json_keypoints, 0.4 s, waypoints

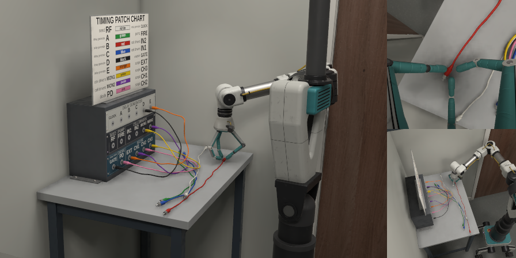R 480 -457 -8, 0 -1 -100, 96 27 0, 23, tips 0 -18 167, 15 9 167, -16 9 168. Base. Camera -414 1269 656, 50 -83 -26, -85 -52 2
{"arm": {"points": [479.3, -456.0, 112.0, 459.2, -462.4, -8.0, 500.4, -450.8, -7.9], "thumb": [0.0, -17.7, 167.3], "index": [15.3, 8.7, 167.2], "middle": [-15.6, 9.1, 167.7]}, "base": [0.0, 0.0, 0.000]}

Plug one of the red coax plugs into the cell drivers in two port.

{"arm": {"points": [479.3, -455.8, 99.6, 459.4, -462.0, -20.5, 500.4, -450.6, -20.4], "thumb": [0.0, -18.2, 167.5], "index": [14.9, 9.2, 167.6], "middle": [-15.1, 9.9, 167.1]}, "base": [0.0, 0.1, 0.001]}
